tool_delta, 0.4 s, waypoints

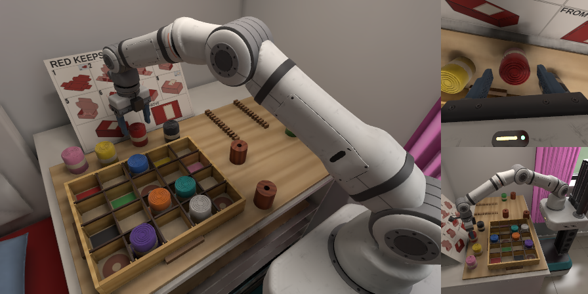R -248 501 627, 0 100 -1, 64 1 77, 76. Base. Camera 593, 3 68 73, 100 -5 0

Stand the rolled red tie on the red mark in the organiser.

R500500510500501500462 B500500500
